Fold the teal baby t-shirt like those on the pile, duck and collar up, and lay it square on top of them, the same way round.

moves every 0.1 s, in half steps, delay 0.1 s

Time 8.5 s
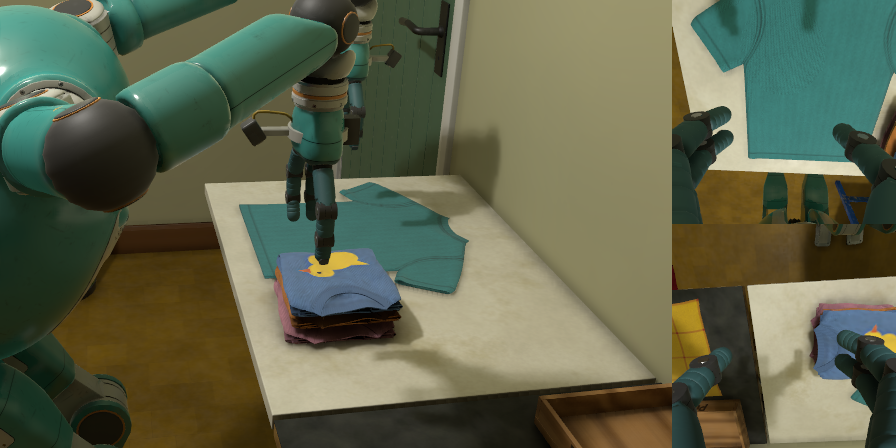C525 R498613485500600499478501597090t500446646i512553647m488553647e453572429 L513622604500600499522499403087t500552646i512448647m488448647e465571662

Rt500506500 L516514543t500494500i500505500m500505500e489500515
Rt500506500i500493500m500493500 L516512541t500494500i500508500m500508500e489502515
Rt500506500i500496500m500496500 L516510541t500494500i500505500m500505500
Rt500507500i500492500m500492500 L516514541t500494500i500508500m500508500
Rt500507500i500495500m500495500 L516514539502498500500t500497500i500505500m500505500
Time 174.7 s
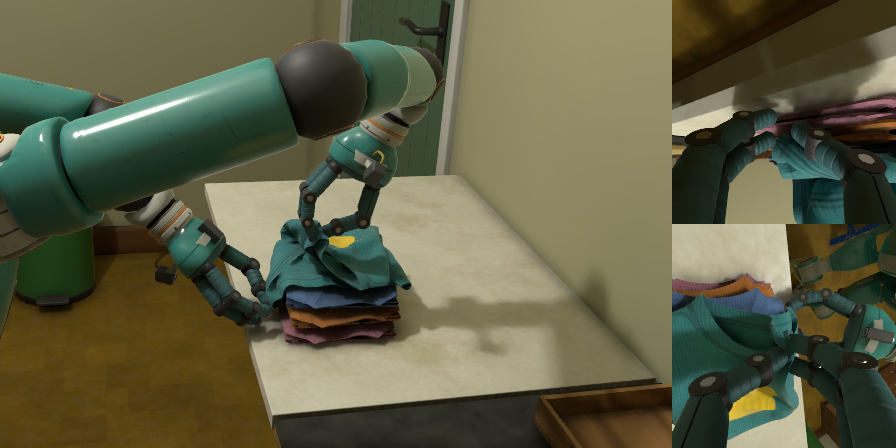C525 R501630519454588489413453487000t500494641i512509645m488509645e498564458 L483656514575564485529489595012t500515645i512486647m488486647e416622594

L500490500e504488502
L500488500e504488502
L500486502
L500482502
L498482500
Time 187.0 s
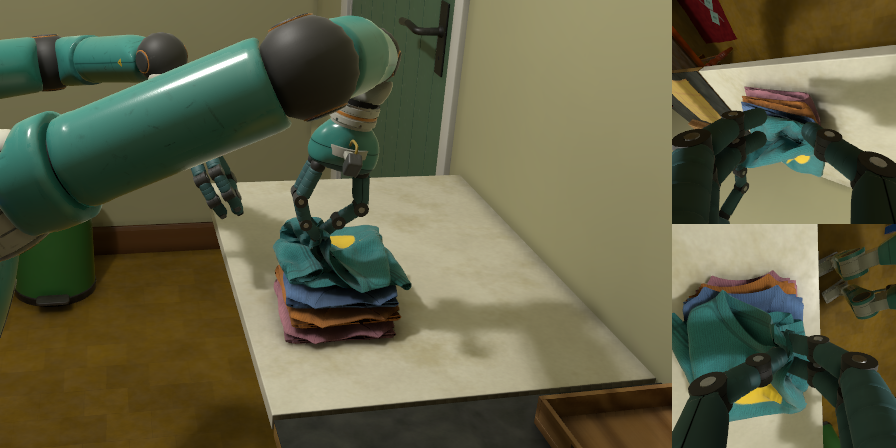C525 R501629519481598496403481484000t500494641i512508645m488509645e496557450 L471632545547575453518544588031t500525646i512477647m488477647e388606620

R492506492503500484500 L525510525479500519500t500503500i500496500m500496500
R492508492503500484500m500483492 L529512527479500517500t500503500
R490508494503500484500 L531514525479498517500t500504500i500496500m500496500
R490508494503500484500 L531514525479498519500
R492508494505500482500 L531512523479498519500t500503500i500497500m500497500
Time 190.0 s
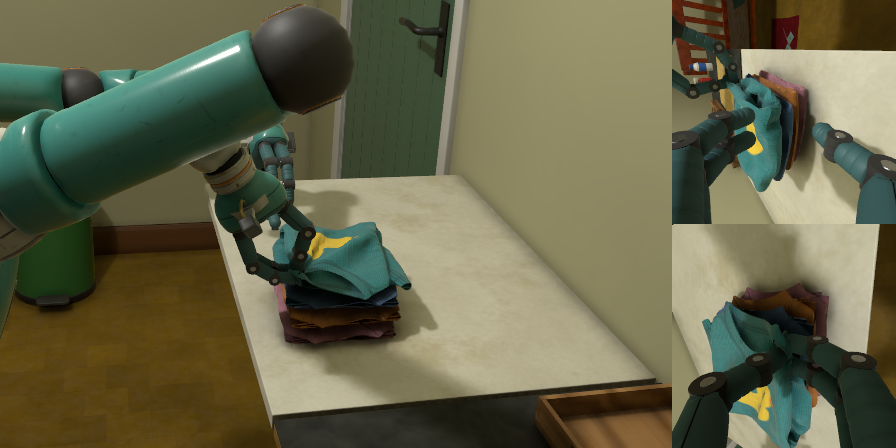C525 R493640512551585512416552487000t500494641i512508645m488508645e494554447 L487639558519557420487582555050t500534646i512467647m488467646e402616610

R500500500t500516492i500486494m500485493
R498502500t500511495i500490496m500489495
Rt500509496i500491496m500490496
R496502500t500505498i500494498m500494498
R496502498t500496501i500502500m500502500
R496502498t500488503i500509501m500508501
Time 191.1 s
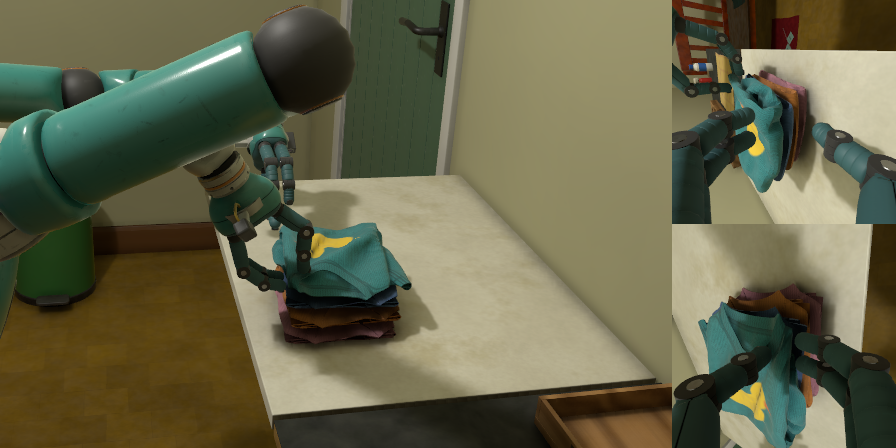C525 R491641512551585512416552487022t500479645i512518646m488518647e494555448 L487639558519557420487582556050t500534646i512467647m488467646e402616610

R494506498t500499500i500502500
R494508498
R492508498
R492510498
R494508498
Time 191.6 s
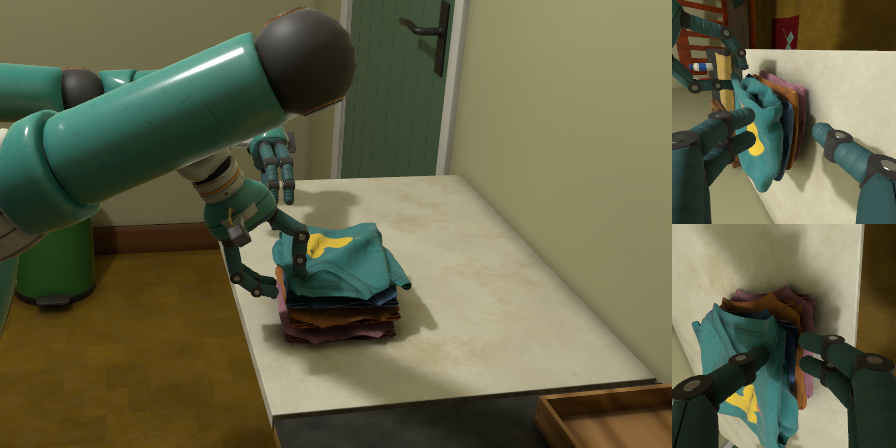C525 R490643511551585512416552487026t500478645i512521646m488521646e495555450 L487639558519557420487582556050t500534646i512467647m488467646e402616610

R496506498
hold
hold
R500498500498500504500e496492496
R500496500496500510500
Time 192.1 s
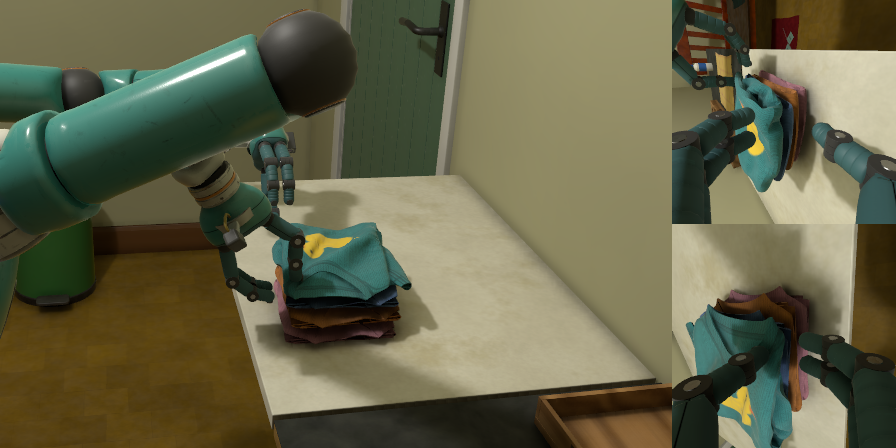C525 R489644511551585512416552487026t500478645i512521646m488521646e495556451 L487639558519557420487582556050t500534646i512467647m488467646e402616610

R502490502497500512500
R502484502499500512500t500499500i500501500
R504480502499500512500
R504476502497500512500m500501500
R502470502497500512500t500499500
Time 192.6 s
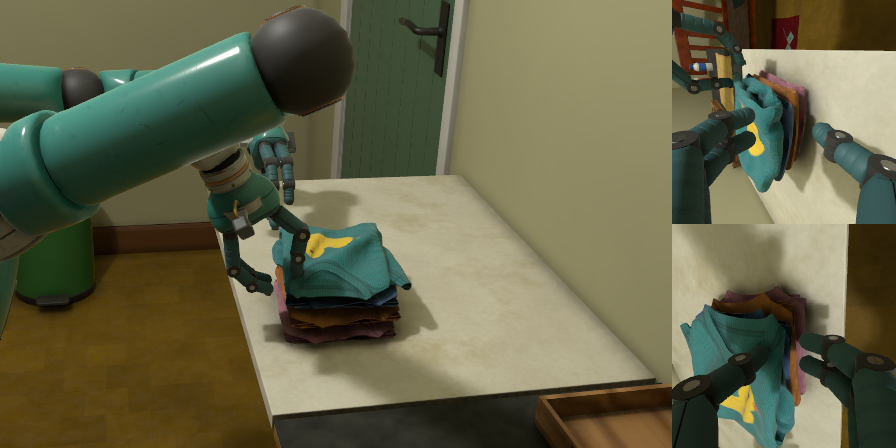C525 R489641511542590510411543486027t500477645i512522647m488521646e494554446 L487639558519557420487582555050t500534646i512467647m488467646e402616610

R502468504499500512500t500499500i500501500m500502500
R504466502499500514500t500499500
R504464502497500512500m500501500
R502476502
R500492502498500502500
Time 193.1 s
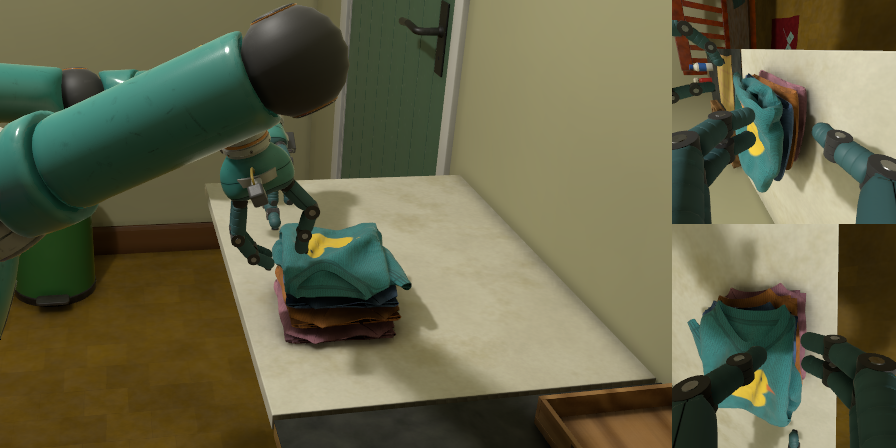C525 R489632511531595507406532485030t500476645i512523647m488523646e493553439 L487639558519557420487582556050t500534646i512467647m488467646e402616610

R500500500
hold
hold
hold
R530498507498500510500t500498500i500502500m500502500
R559494515497500518500t500496500i500504500m500503500
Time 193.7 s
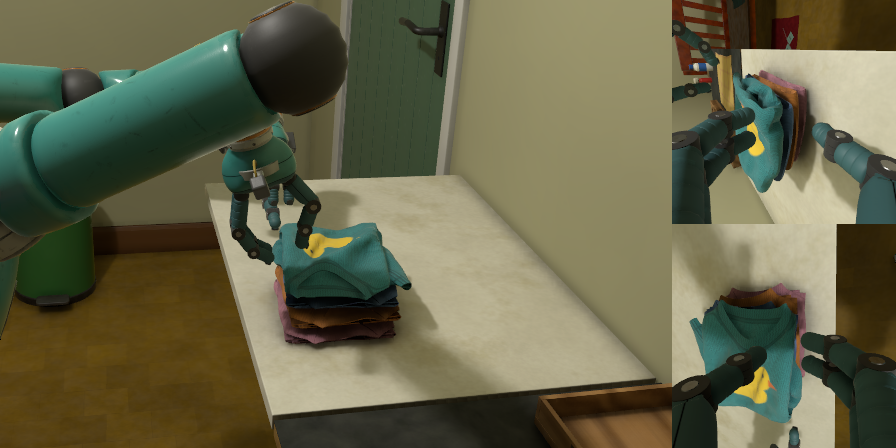C525 R489631512530595506406531485030t500476645i512523647m488523647e492552439 L487639558519557420487582556050t500534646i512467647m488467646e402616610

R567494517495500522500m500503500
R565494517495500522500t500496500i500504500m500503500
R561496515495500520500t500498500
R557498515497498520500t500498500i500503500m500503500
R553498514495498520500
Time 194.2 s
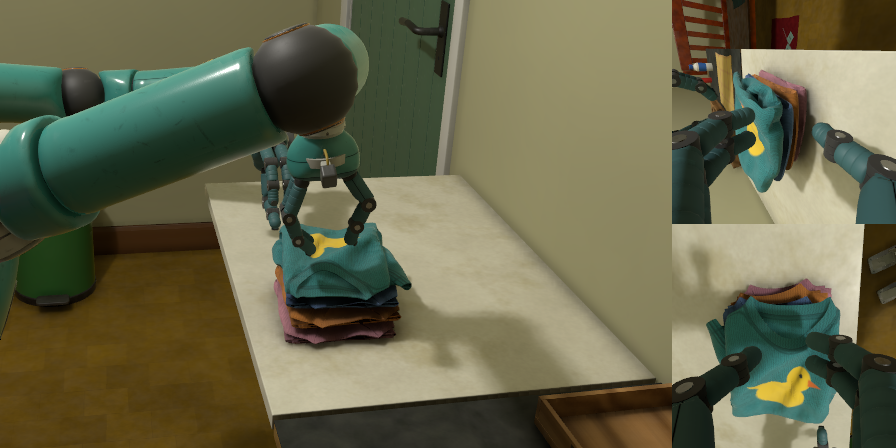C525 R506630516510599502402511484039t500471645i512527647m488527647e495558441 L487639558519557420487582556050t500534646i512467647m488467646e402616610

R551498512495500520500t500498500i500502500m500503500
R545498514495500520500t500498500
R541500512495500522500t500498500i500502500m500502500e506514544
R535502510495500522500
R530502509495500520500t500498500m500501500
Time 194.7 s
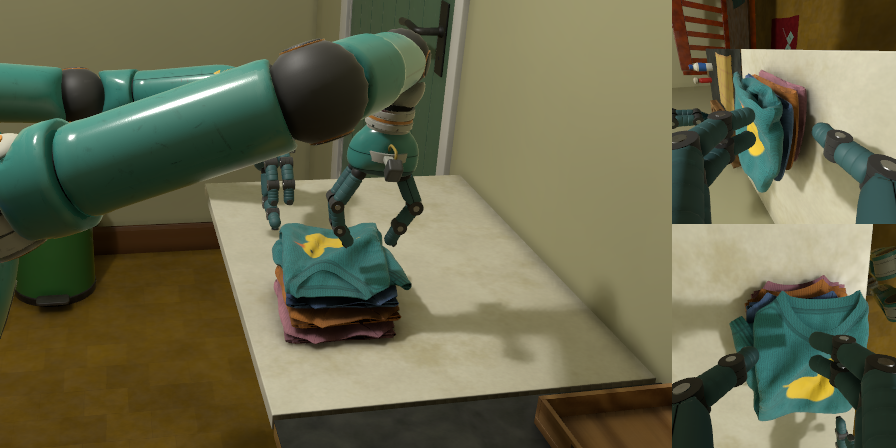C525 R518629519489599497402489483044t500469645i512530647m488530647e498563451 L487639558519557420487582556050t500534646i512467647m488467646e402616610

R526504507497500514500i500501500m500501500
R524506505496500510500i500501500m500501500
R522510505496500510500m500501500
R520516507498500510500t500499500i500501500m500501500
R518522505498500510500i500501500m500501500
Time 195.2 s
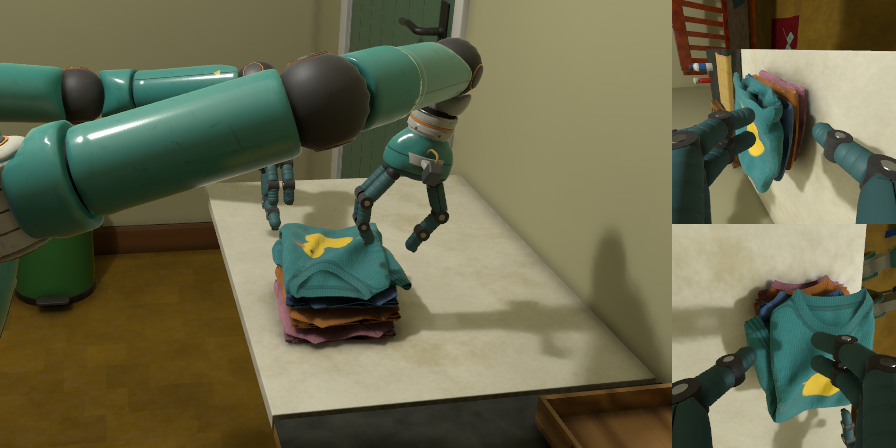C525 R525631521474596494405474484047t500467645i512531647m488531647e499569462 L487639558519557420487582556050t500534646i512467647m488467646e402616609

R516524505498500510500
R514526505496500510500
R510530504496500508500t500499500i500501500m500501500
R508532504496500508500
R506530502498500510500
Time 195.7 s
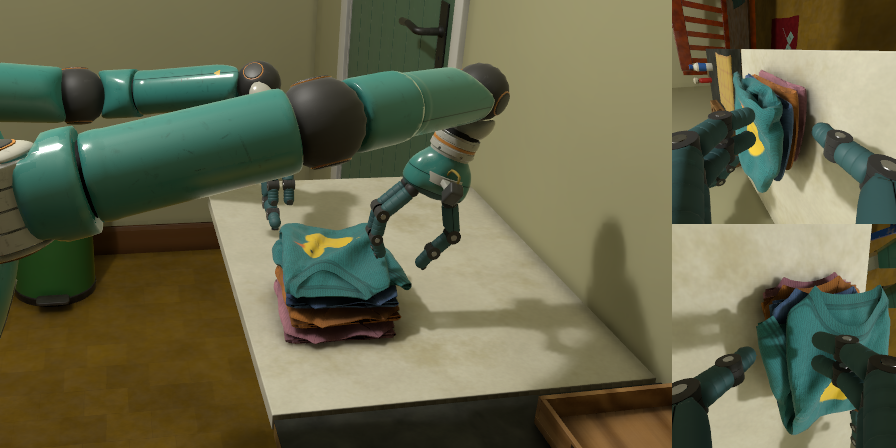C525 R529638522465593492408464485049t500466645i512532647m488532647e500577471 L487639558519557420487582556050t500534646i512467647m488467646e402616609

R502520502
hold
hold
hold
hold
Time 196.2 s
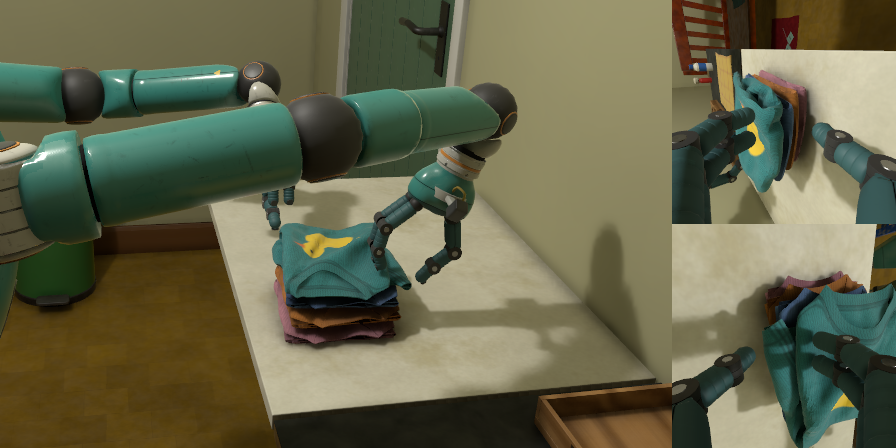C525 R530642522461591491410460485050t500466645i512533647m488533647e499582476 L487639558519557420487582556050t500534646i512467647m488467646e402616609

hold
hold
R502500500
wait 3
R496500500498500502500t500497500i500503500m500503500
R492502498t500496500i500504500m500504500
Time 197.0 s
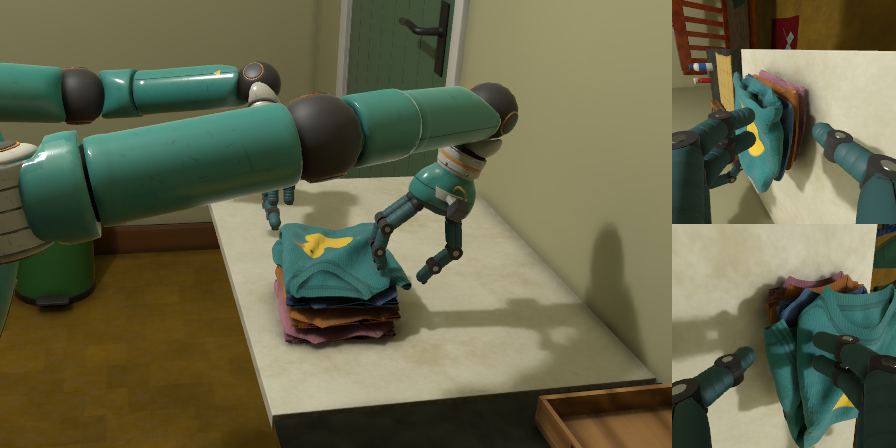C525 R530642522461591491410460485050t500466645i512533647m488533647e499582476 L487639558519557420487582556050t500534646i512467647m488467646e402616609

R490502498498500502500t500495500i500505500m500505500
R490500498498500504500m500504500
R490502500498500504500i500503500m500503500
R490502500498500504500
R490500498t500499500
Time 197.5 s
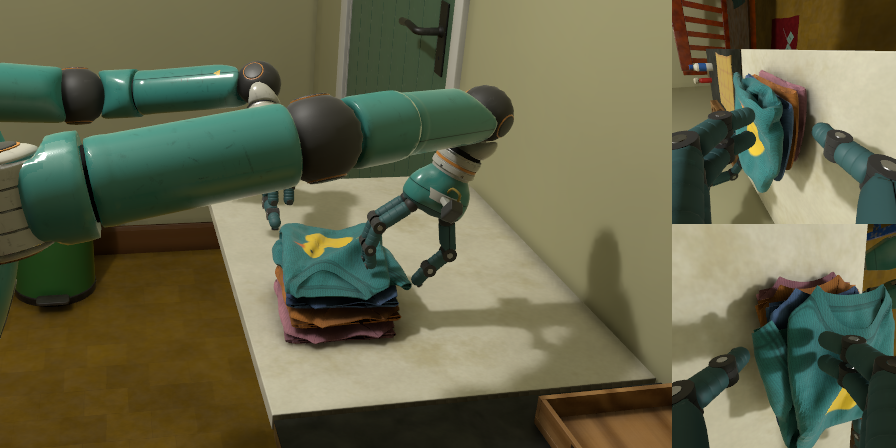C525 R527642522458590489411457486060t500461645i512538647m488538647e499583476 L487639558519557420487582555050t500534646i512467647m488467646e402616609

R490500496
R492498498
R492498498
R494498498
R494498498
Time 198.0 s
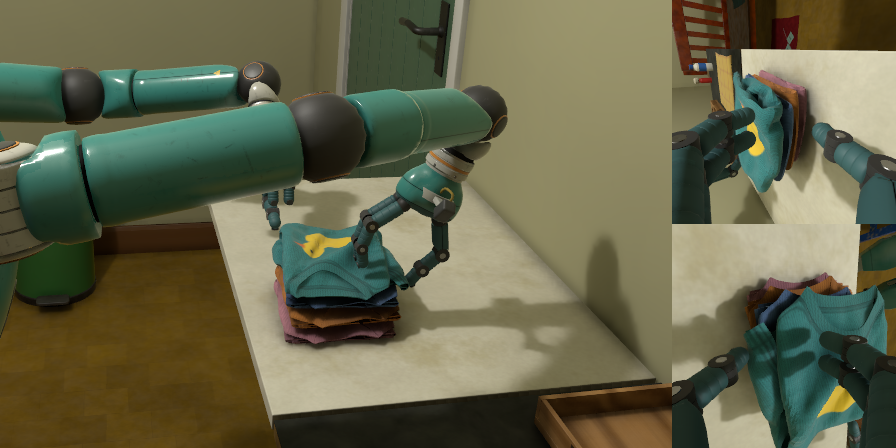C525 R525642522457590489411456486062t500460645i512539647m488539647e500581473 L487639558519557420487582555050t500534646i512467647m488467646e402616609

R492498498
R492498498
R494498498
R494498498
R494496498
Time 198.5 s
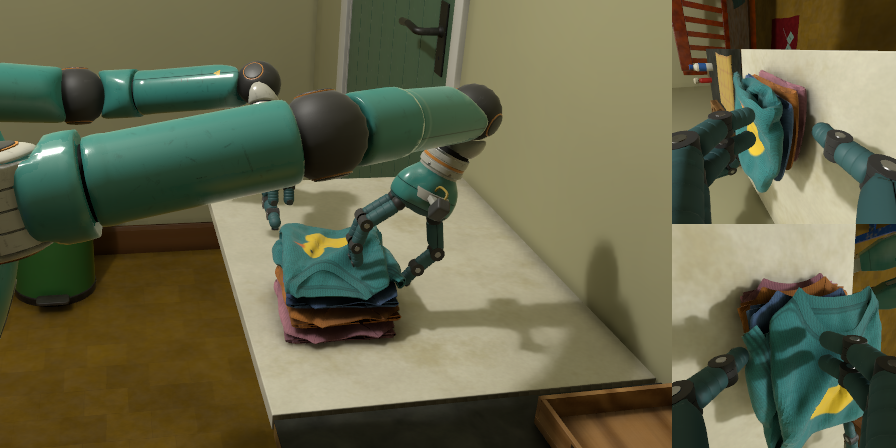C525 R523641521457590489411456486062t500460645i512539647m488539647e500580471 L487639558519557420487582555050t500534646i512467647m488467646e402616609

R494496498
R494496498
R494494498
hold
hold
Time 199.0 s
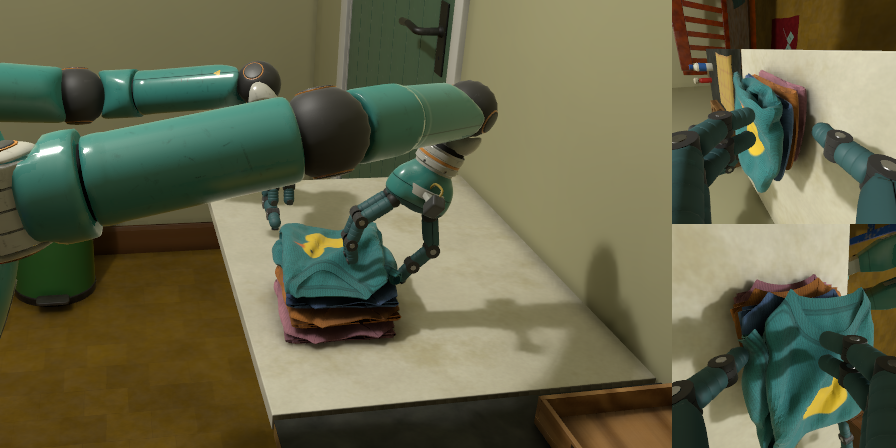C525 R521640521457590489411456486062t500460645i512539647m488539647e501578468 L487639558519557420487582555050t500534646i512467647m488467646e402616609

hold
B504498500
B516494500
B530488500
B541484500
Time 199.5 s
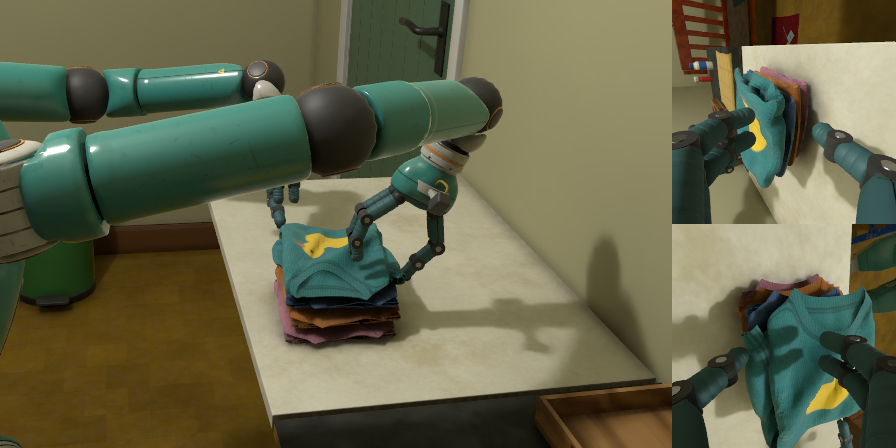C525 R525639522458590489411457486062t500460645i512539647m488539647e503578469 L491638558519557420487582556050t500534646i512467647m488467646e405616610

B546482500
B543483500
B532487500
B517493500
hold
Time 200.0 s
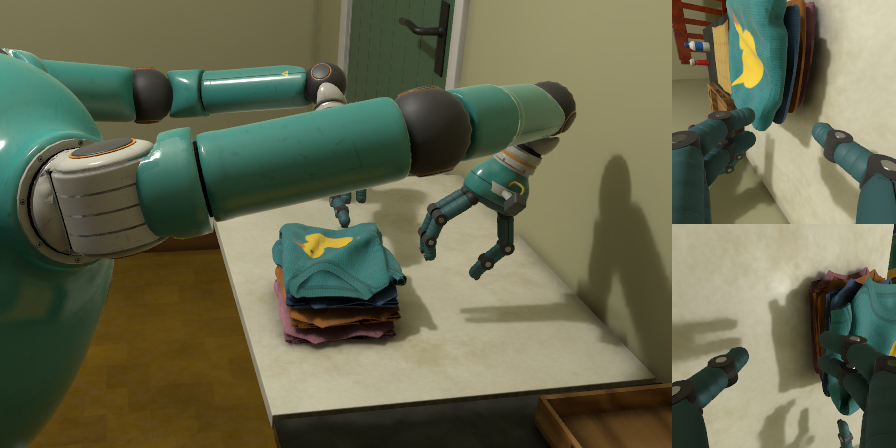C525 R549641527457590489411456486062t500460645i512539647m488539647e526578474 L515640564519557420487582555050t500534646i512467647m488467646e428616616

hold
hold
hold
hold
hold
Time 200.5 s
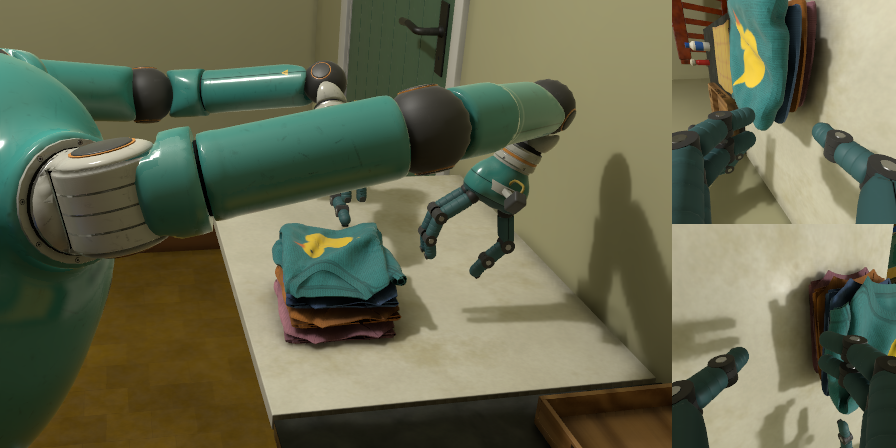C525 R548640527457590489411456486062t500460645i512539647m488539647e527578475 L514639564519557420487582555050t500534646i512467647m488467646e428616616

hold
hold
R502502500t500499500i500501500m500501500 L500498500502502500500t500499500i500501500
R508506502500500498500t500498500i500502500m500503500 L502486494506512496500m500501500
R516510501502500494500t500496500i500504500m500504500 L503472486512522489500m500500501
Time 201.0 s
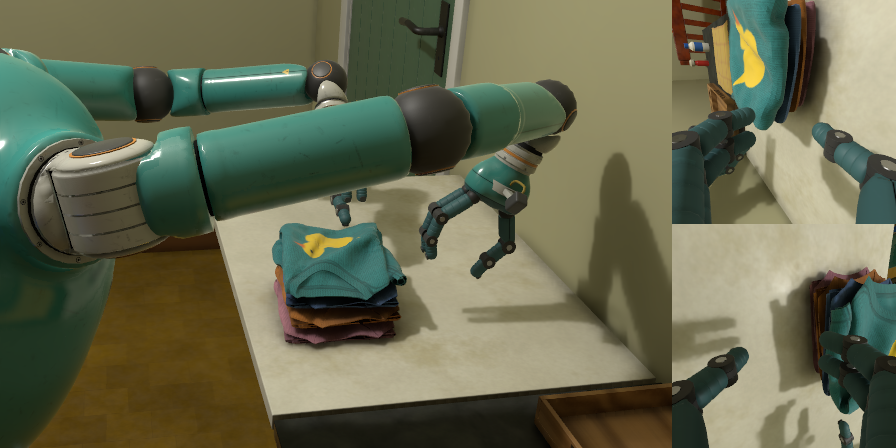C525 R548640527457590489411456486062t500460645i512539647m488539647e527578475 L514639564518558420488582557049t500533646i512467647m488467646e429616616

R520512501502500494500i500504500m500504500 L505468482513526487500t500496499i500503499m500503500
R520510501502500494500t500496500i500504500m500504500 L503470480514528489500t500498500i500502500
R516510503502500494500i500503500 L503474480516528489500t500495499i500504499m500504499
R516510503502500494500t500496500i500504500m500504500 L505476478516526489500t500499500i500502500m500502500
R516512503502500494500 L505482476514526489500t500497500i500503500m500503500
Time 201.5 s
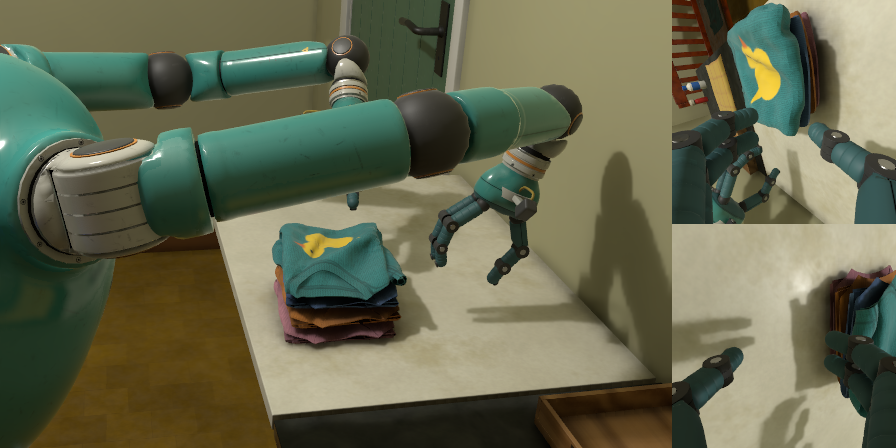C525 R553643528462592491409461486072t500455645i512544647m488544647e527580476 L514631559505567426513573567042t500529645i512471646m488470646e437608611

R516510501502500494500t500497500i500504500m500503500 L505490474514528489500t500500501i500501501m500501501
R514508501502500494500t500498500m500502500 L507494472516528489500t500497500i500502500m500502500
R512508501502500492500t500497500i500503500m500503500 L506496466515528487500t500500501i500501500m500501500
R512508501502500492500t500498500m500502500 L508498460513526487500
R510506502502500494500t500498500m500502500 L508500458514526489500t500499500
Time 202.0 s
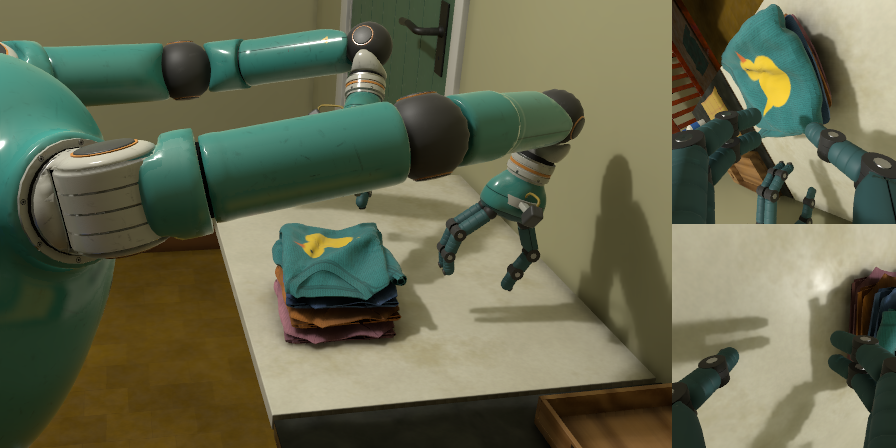C525 R557646528468595492407467485081t500451645i512548647m488548647e527581477 L516629551495576435539561569038t500528646i512473647m488472647e446601603

R508504502502500494500i500501500 L510500455514528489500t500499500i500501500m500501500
R506504500502500494500 L510498451513528487500i500501500m500501500
R504502500502500494500 L510498449513526487500t500496499i500503500m500503500
R502502500502500494500 L508498454514526489500t500499500i500502500
L508500456516528489500t500496499i500502500
